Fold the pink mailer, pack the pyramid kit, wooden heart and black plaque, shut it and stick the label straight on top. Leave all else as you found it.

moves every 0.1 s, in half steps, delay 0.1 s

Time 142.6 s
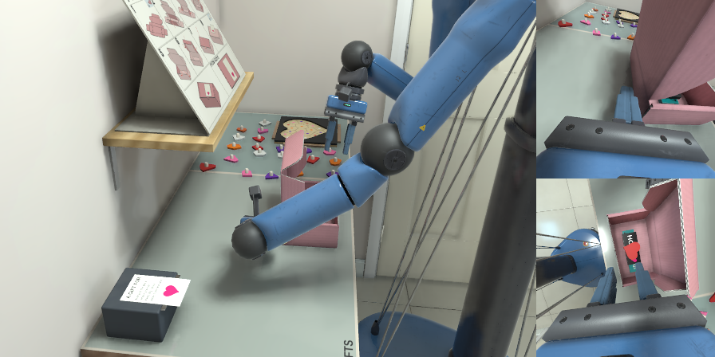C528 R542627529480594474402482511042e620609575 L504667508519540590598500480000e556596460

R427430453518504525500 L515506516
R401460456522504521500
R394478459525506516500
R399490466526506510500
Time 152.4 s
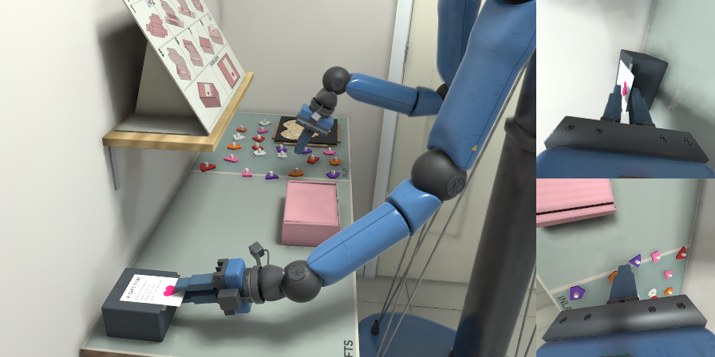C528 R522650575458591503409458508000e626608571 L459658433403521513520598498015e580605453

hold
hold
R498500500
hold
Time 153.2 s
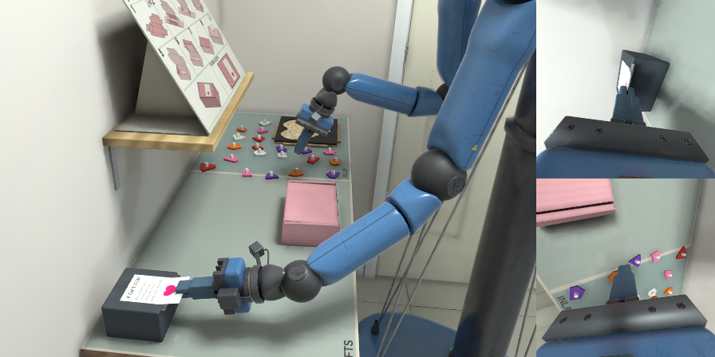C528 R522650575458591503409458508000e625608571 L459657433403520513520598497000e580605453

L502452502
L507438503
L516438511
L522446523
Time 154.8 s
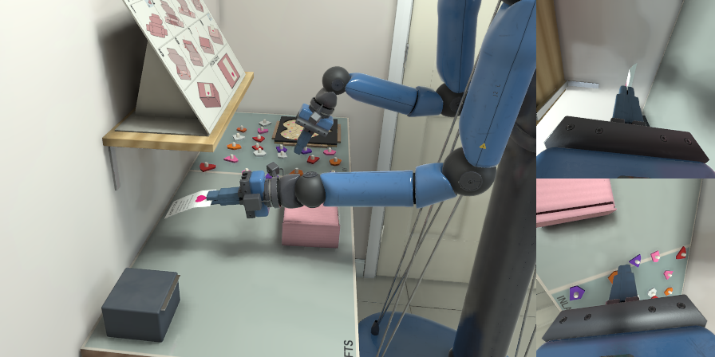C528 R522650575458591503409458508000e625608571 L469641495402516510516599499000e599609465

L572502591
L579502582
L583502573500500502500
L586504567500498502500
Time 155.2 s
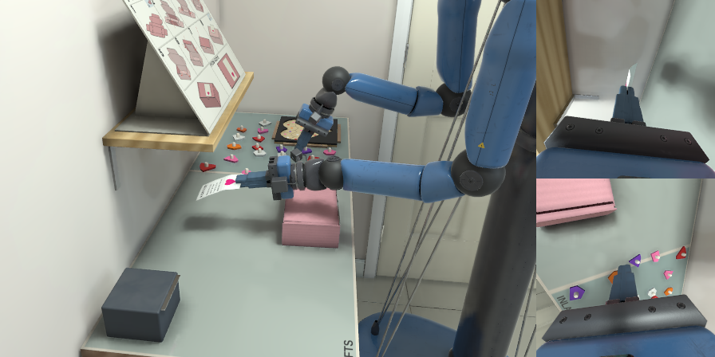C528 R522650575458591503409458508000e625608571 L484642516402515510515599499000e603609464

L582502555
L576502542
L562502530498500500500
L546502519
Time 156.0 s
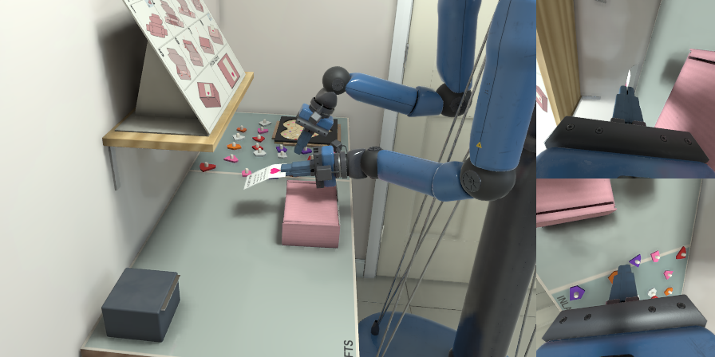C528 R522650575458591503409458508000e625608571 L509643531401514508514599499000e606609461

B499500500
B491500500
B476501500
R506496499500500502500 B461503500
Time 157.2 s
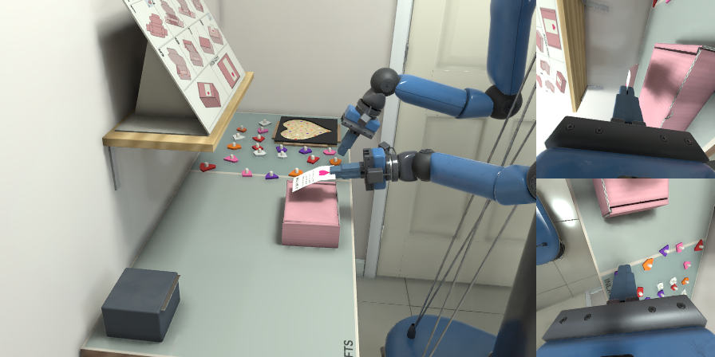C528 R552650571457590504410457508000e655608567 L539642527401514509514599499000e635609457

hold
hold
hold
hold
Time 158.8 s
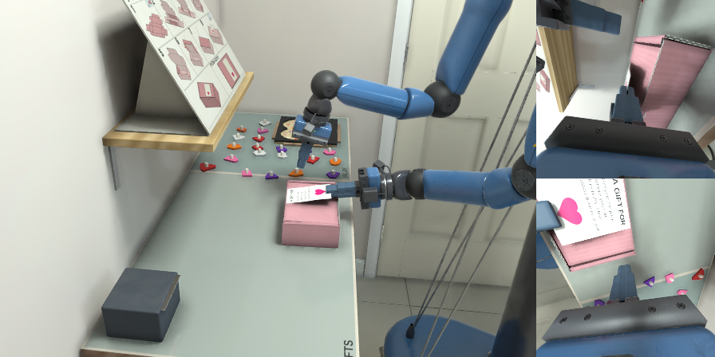C528 R523651551478597502403478509000e613606563 L539656527401514508514599499000e632609462

R487514413498500486500
R491518422498500486500
R496530450498500486500
R499538480498500486500
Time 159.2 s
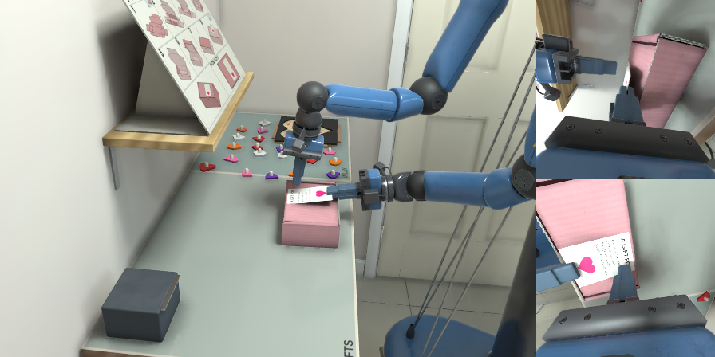C528 R519654531489599501401489508000e602601555 L539657527401514508514599499000e632609462

R501536496
R502528500 L500498502500500500514
hold
R500512502
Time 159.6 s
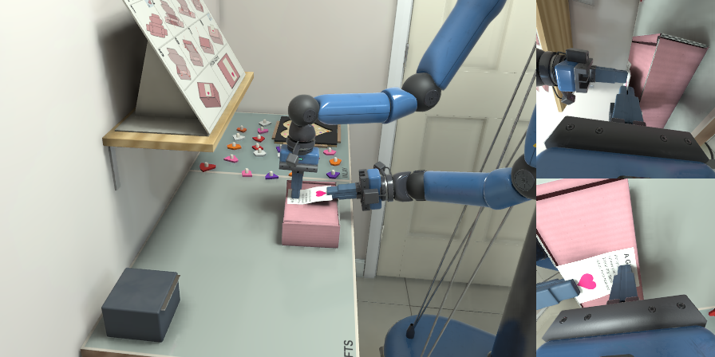C528 R519661528495600500400495508000e598598554 L539657527401514508514599499000e632609462

hold
hold
L500502500
hold
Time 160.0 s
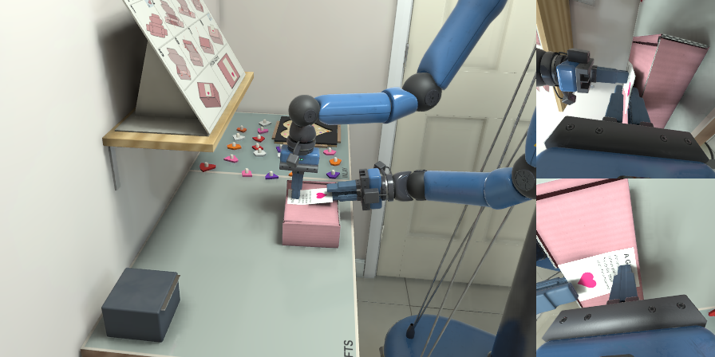C528 R519661528495600500400495508000e598598554 L539657527401514508514599499014e631609462

hold
L498500500
hold
hold
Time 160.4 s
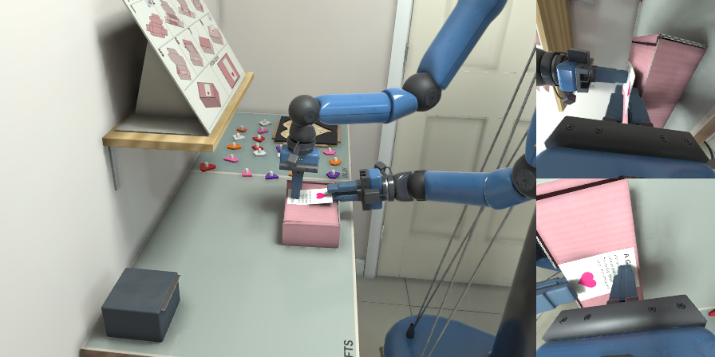C528 R519661528495600500400495508000e598598554 L539657527401514508514599499014e632609462

hold
hold
L496502499
hold
hold
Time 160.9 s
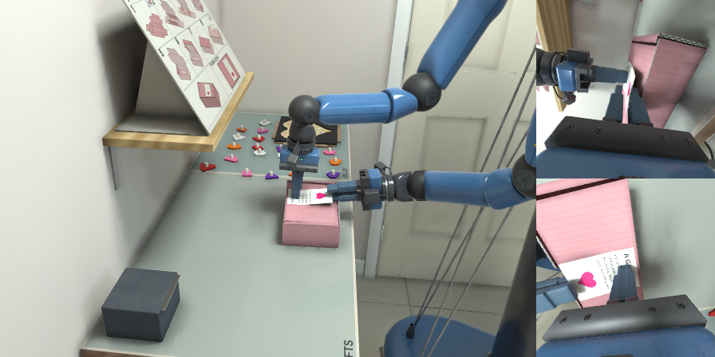C528 R519661528495600500400495508000e598598554 L539657527401514508514599499014e632609462

hold
L509500490
L519498483
L523496478
R502508502 L521496478
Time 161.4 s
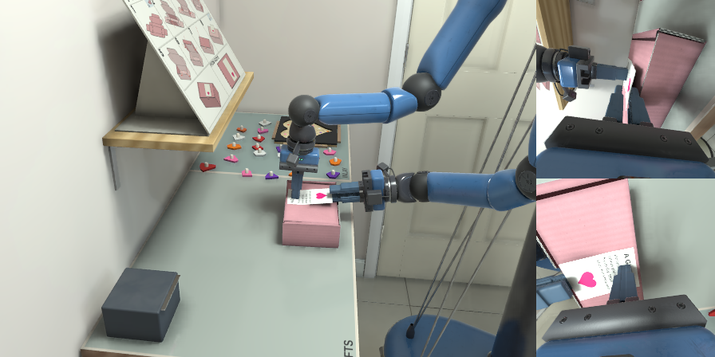C528 R519661528495600500400495508000e598598554 L541657525401514508514599499014e633609459

R506494501 L511496472500498500500
R514480500 L500490462500496498500
R528480497500500500500 L495486444499494496500
R542494497 L495484434500494498500
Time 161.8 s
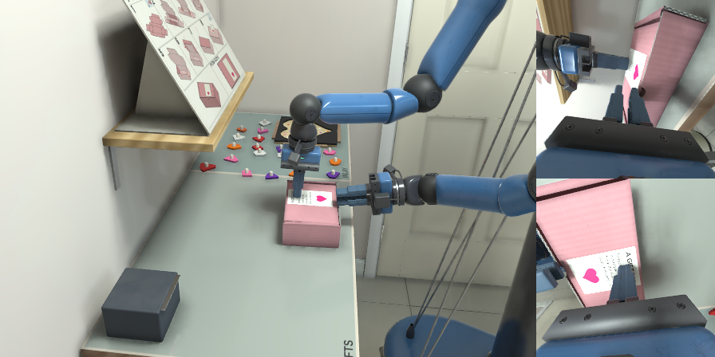C528 R520659528495600500400495508000e599599554 L544655518401515506515599499014e637609453

R530516499 L495486444498494498500
R512528500 L495490460498494498500
R506506499 L497494480500496498500
R512480500
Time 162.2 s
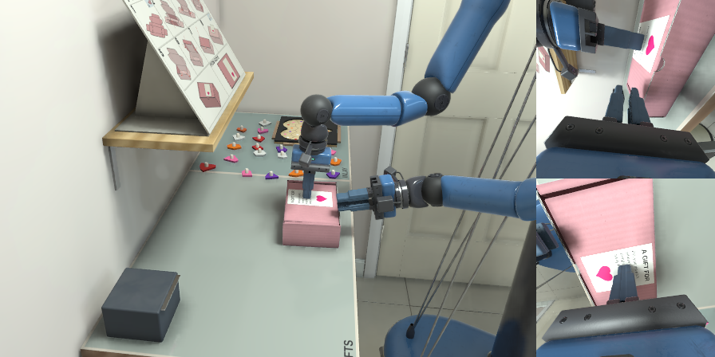C528 R526661528495600500400495508000e604602555 L543652506401517502517599498014e642608447

R528480497
R540494497
R530516499
R512528498
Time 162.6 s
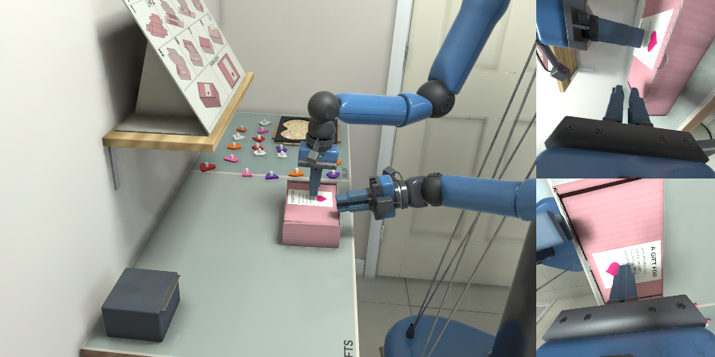C528 R532658528495600500400495508000e610604556 L542652506402518501518598499014e642608446

R504506499
R506478499
R522480498
R538494498 L500500500
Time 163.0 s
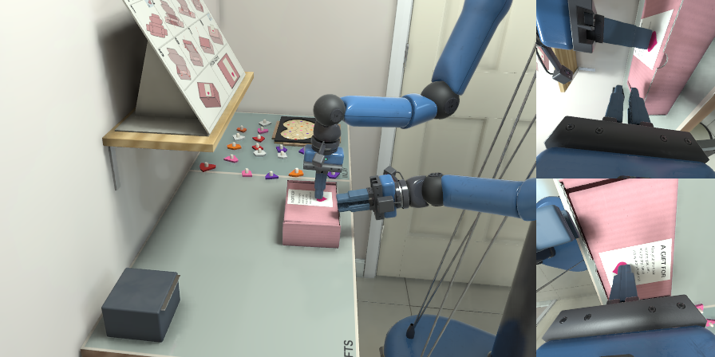C528 R534659527495600500400495508000e612604556 L543652506402518501518598499014e642608446

R530516497
R510530498
R500524500
R498510500
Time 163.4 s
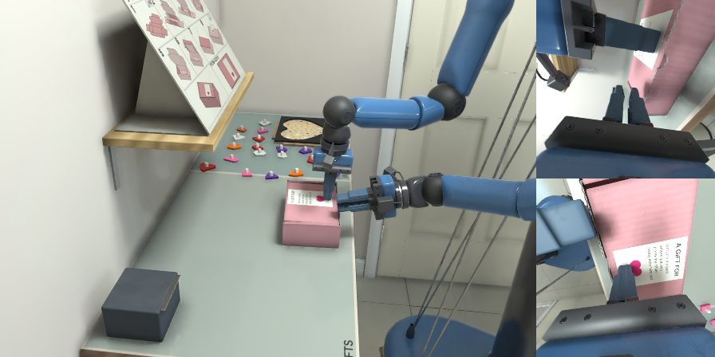C528 R540661527495600500400495508000e616606558 L543652506402517501517598499014e642608446

hold
hold
R498486502
R499460506500500500540
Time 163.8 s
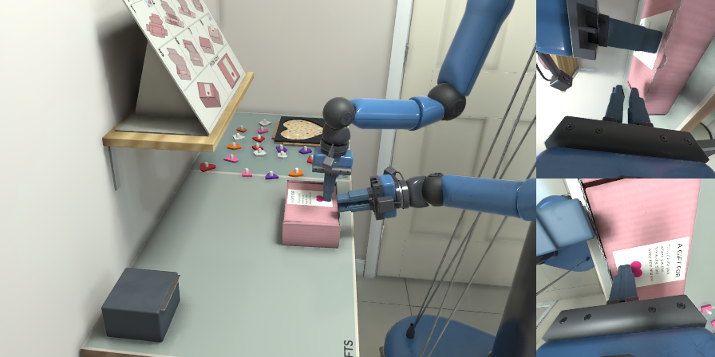C528 R540661527495600500400495508000e616606558 L543652506402517501517598499014e642608446

R497442529497500505540
R498442557495500507540 L502498500500500500540
R500454581492498512540 L501488496500500500540
R500468595490498514540 L501476492500500500540
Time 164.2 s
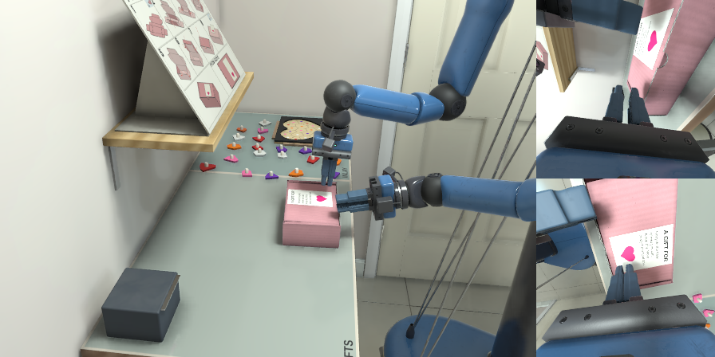C528 R539651533492600498401492508012e618607560 L542652506402518501518598499014e642608446

R498476594489498516534 L500466486500500500540
R496480584489498516500 L499460482500500500539
R497484567491498516500 L499466484
R498488549491498516500 L498476488
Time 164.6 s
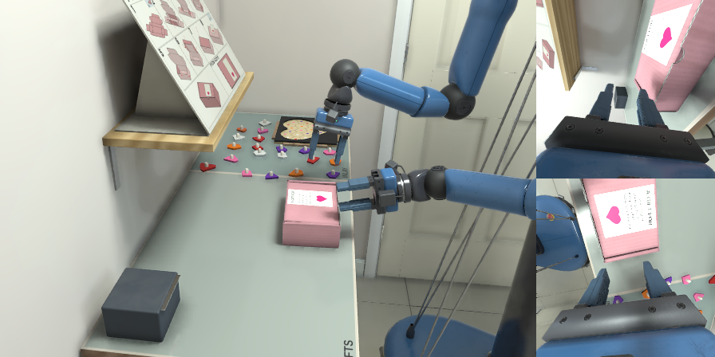C528 R538645553480597489402481508060e627609566 L542645503402518501518598499050e646607443

R500494526 L499488494
R499498508499500504500
L500500500
hold
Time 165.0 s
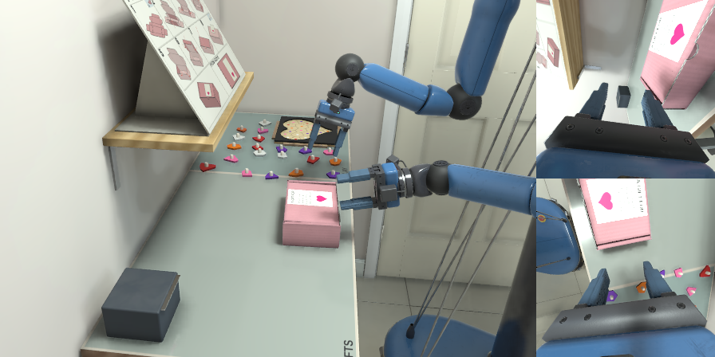C528 R538643560473595484404474508060e631609568 L542642501402518501518598499060e647606441

hold
hold
hold
hold
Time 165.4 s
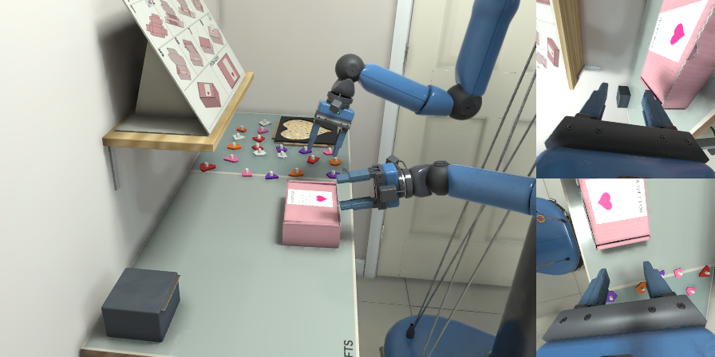C528 R538643560473595484404474508060e631609568 L542642501402518501518598499060e647606441

R502500500 L502498500
hold
L502500500
hold
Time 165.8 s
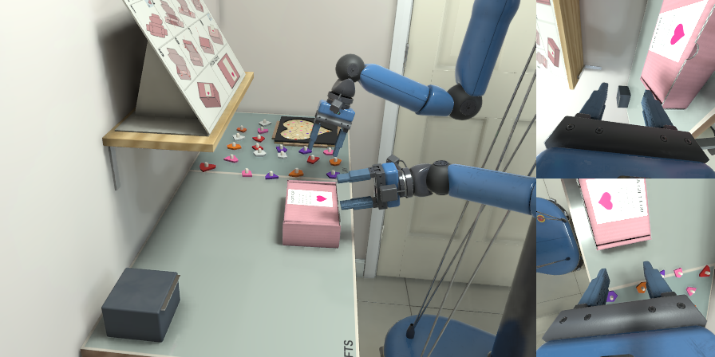C528 R538643560473595484404474508060e631609568 L542642501402518501518598499060e647606441

hold
hold
hold
hold
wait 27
done
